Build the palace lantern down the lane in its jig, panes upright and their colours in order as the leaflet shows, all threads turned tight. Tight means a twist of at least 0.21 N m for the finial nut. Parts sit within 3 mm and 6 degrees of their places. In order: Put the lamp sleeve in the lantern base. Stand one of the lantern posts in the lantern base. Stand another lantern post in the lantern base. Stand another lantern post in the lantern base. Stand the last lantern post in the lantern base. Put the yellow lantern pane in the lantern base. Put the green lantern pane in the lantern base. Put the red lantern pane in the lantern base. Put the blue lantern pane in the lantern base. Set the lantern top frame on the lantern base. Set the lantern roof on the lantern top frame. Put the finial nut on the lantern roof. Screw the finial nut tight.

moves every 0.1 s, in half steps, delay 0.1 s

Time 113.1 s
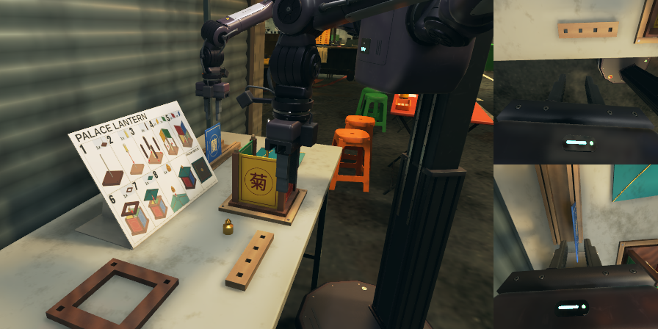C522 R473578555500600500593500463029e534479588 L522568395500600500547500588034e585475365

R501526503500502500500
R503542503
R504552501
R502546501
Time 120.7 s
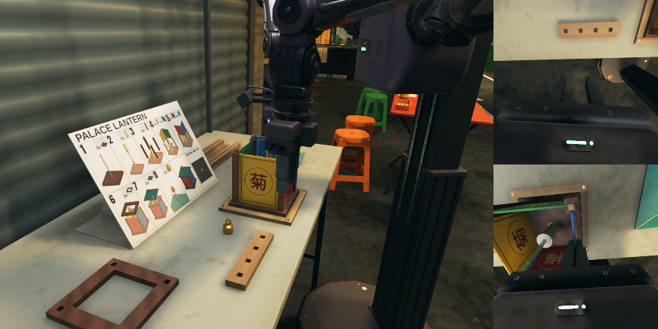C522 R524586498500600500536500593002e524473559 L522568395500600500547500588034e585475365

R503510503
R503502503
hold
hold
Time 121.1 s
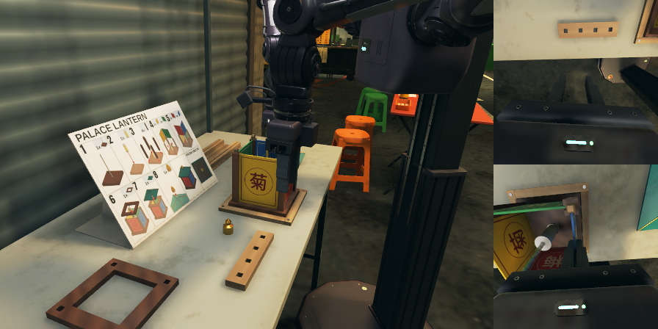C522 R524587499500600500536500593002e523474559 L522568395500600500547500588034e585475365

R503502503500500500524
hold
hold
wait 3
R502498501
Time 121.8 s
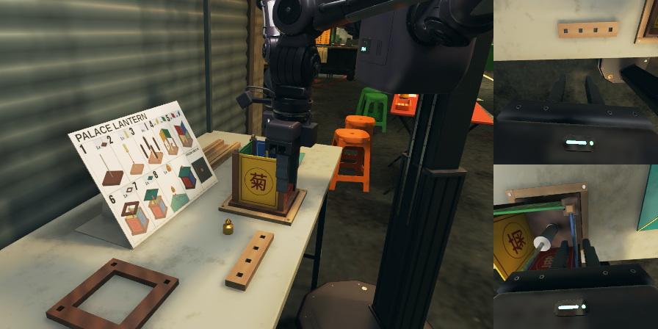C522 R524588499500600500536500593026e523474559 L522568395500600500547500588034e585475365

hold
hold
hold
R501482503
R501460503
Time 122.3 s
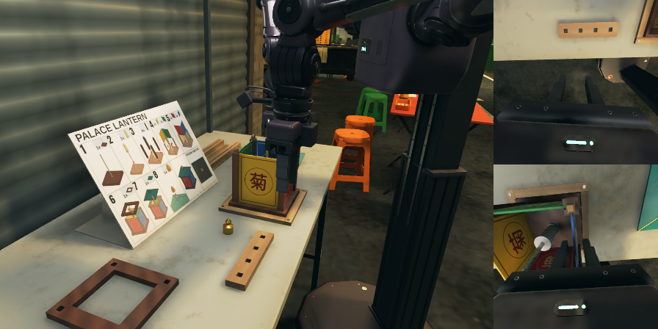C522 R524586498500600500536500593026e524473559 L522568395500600500547500588034e585475365

R502436507
R496420516
R486430544
R477452575e536468570
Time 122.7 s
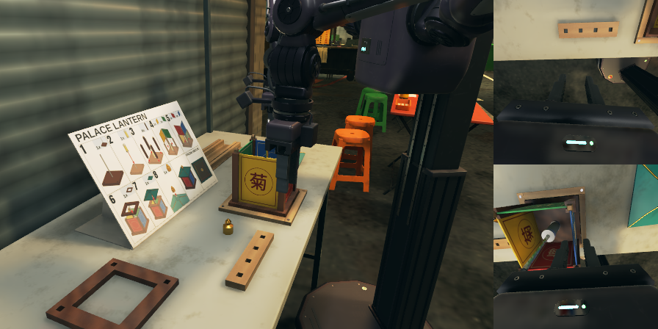C522 R522571503499600500536500593026e528465568 L522568395500600500547500588034e585475365

R468474601e542482583
R463490614e546504591
R461498620e547528594
R461500620e550530584
